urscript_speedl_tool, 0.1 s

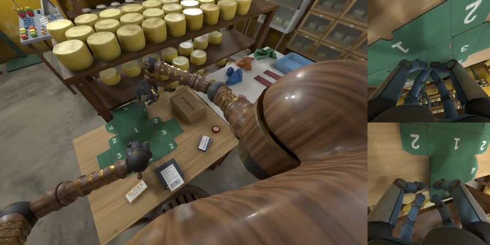R -271 728 646, -31 93 -19, -93 -26 25, 34, tips 0 -27 178, 27 0 179, 0 26 179, -27 0 179. L -265 764 304, -30 81 50, -65 21 -73, 16, tips 0 18 179, 18 0 179, 0 -17 179, -18 0 179. Base. Camera 819, 0 84 54, 100 0 0

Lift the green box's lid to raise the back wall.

speedl(in_tool([0.005, 0.004, 0.002, 0.00, -0.03, -0.01]), a=5) # right
rq_move(211) # right
set_thumb([0.000, 0.000, 0.000]) # right
set_index([0.000, 0.000, 0.000]) # right
set_middle([0.000, 0.000, 0.000]) # right
set_ring([0.000, 0.000, 0.000]) # right
speedl(in_tool([0.048, 0.019, 0.068, 0.00, 0.00, 0.00]), a=5) # left
rq_move(234) # left
set_thumb([0.000, 0.000, 0.000]) # left
set_index([0.000, 0.000, 0.000]) # left
set_middle([0.000, 0.000, 0.000]) # left
set_ring([0.000, 0.000, 0.000]) # left
set_base([0.000, 0.000, 0.00])
